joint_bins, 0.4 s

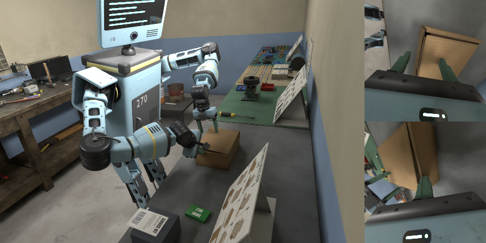R joints 74 54 -81 113 -91 49 -128, 419 -129 966, 11 62 -77, 3 -78 -62, 0. L joints 113 18 -117 112 -97 65 3, 396 53 977, 17 0 -99, 99 -2 17, 73. Torso joints 509. Base. Camera 768 -970 1548, -41 81 -42, 91 41 -9

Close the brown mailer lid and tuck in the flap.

128 128 128 128 128 128 128 0 123 128 127 124 129 126 125 168 128 128 128 128
